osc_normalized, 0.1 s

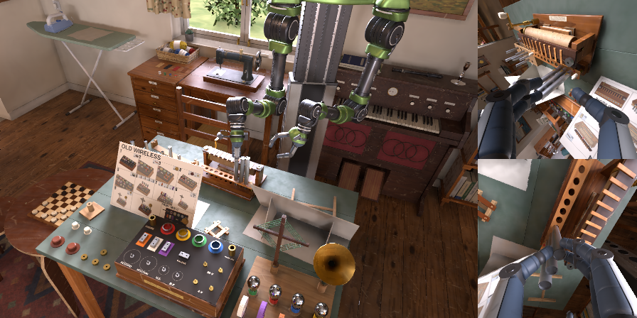R 369 -391 224, -6 0 -100, -100 -6 6, 9, tips 0 -14 145, 12 12 146, -12 13 147. L 328 -212 241, 7 -76 -64, 46 60 -66, 44, tips 0 31 145, 12 -31 147, -12 -30 147. Base. Camera 1479 -376 1133, -77 0 -64, -3 100 3

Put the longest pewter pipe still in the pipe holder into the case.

[0.003, -0.001, -0.015, 0.000, 0.000, 0.000, 1.00, 0.000, 0.000, 0.000, 0.000, 0.000, 0.000, 0.000, 0.000, 0.000, 0.000, 0.000, 0.000, 0.000, 0.000, 0.000, 0.30, 0.000, 0.000, 0.000, 0.000, 0.000, 0.000, 0.000, 0.000, 0.000, 0.000, 0.000, 0.000]
